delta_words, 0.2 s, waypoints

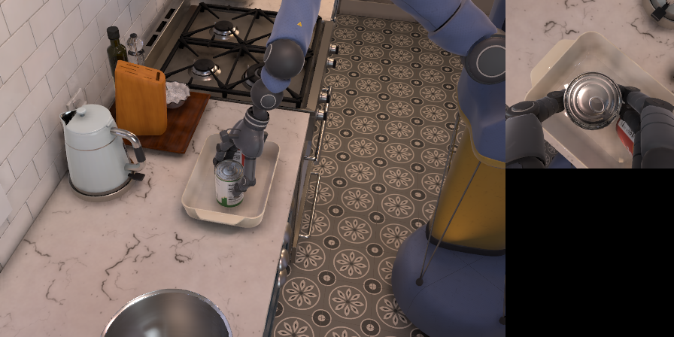R -45 990 964, -33 93 -16, -43 0 90, 65, tips 0 -42 176, 15 45 178, -15 46 178. Camera 1975, 1 70 71, 100 -1 0

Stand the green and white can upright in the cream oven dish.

R down 4 away 1 close 15t500533490i500472494m500474495
